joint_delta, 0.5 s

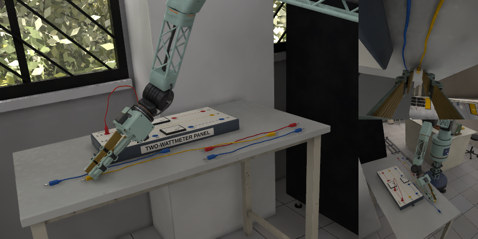R joints 61 66 89 92 49 31, 708 -712 30, 80 10 -58, -12 99 0, 30. Torso joints 221. Camera 895 408 521, -40 -87 -30, -89 44 -9

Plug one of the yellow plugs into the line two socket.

R498499502503495498470
